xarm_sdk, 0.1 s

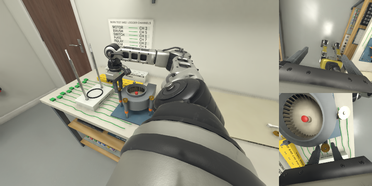R 377 -461 155, 0 0 -100, 0 100 0, 35. L 300 164 442, 0 0 -100, 0 -100 0, 110. Base. Head -66 38. Camera 75 -79 493, 32 -72 -61, -91 -41 0
right.set_servo_cartesian([377.0, -460.9, 155.5, 179.8, -0.1, 179.7])
right.set_gripper_position(268)
left.set_servo_cartesian([299.5, 164.4, 442.3, 179.9, 0.0, 0.0])
left.set_gripper_position(850)
base.move(0.0, 0.0, 0.0)
head.move(-66.1, 37.9)

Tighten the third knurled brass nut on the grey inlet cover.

right.set_servo_cartesian([376.4, -461.2, 155.4, 179.8, -0.2, 179.7])
base.move(-0.3, 0.0, 0.0)
head.move(-66.0, 37.9)
